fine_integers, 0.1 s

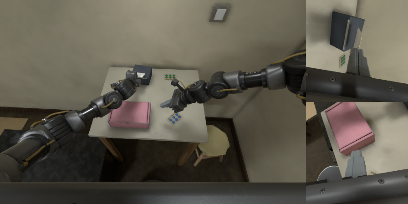R 525 -52 156, 15 68 -72, 95 -30 -9, 0. L 721 97 154, 86 -15 -49, 48 -9 87, 0. Base. Head 0 56. Camera 121 -1 789, 56 0 -83, 0 -100 0
52523,-5155,15571,-20545,-14498,-7512,0,72130,9713,15393,16858,14136,8289,17,0,0,0,-2,9803

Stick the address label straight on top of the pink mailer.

53017,-2532,14664,-20542,-14848,-7571,49,67133,10526,15731,16357,14231,8655,0,-12,0,0,3,9790
